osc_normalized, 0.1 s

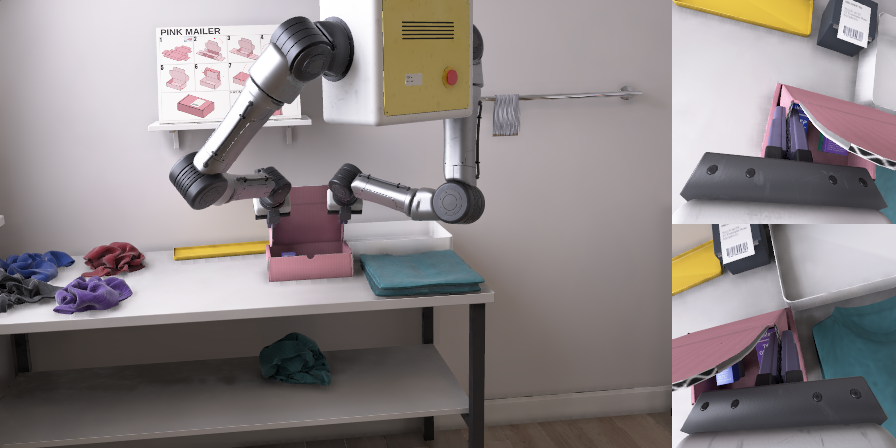R 397 -166 161, 60 -42 -68, -60 -80 -3, 2. L 507 5 162, 63 -37 -68, -48 -88 4, 2. Base. Camera -1221 1207 591, 75 -63 -21, -64 -76 -3

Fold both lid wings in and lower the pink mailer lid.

[-0.027, 0.011, -0.037, -0.053, -0.077, 0.003, 0.92, -0.025, 0.017, -0.037, -0.047, -0.080, -0.016, 0.93, 0.000, 0.000, 0.000]
